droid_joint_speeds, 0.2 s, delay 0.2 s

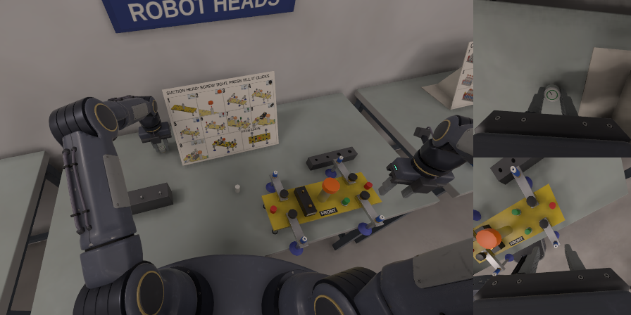R joints -17 5 -50 110 -16 57 -19, 329 -420 1067, 0 -1 -100, -11 -99 1, 50. L joints 11 60 -5 60 -19 56 14, 608 329 884, 0 0 -100, 30 -96 0, 30. Torso joints 591. Base. Head 1 54. Camera 47 2 1595, 59 2 -81, 3 -100 0

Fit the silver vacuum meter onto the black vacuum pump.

[0.00, 0.00, 0.00, 0.00, 0.00, 0.00, 0.00, 0.55, -0.16, -0.41, 0.02, -0.07, 0.03, 0.50, -0.07, 1.00, 0.000, 0.000, 0.000, 0.00, 0.00, 0.00]
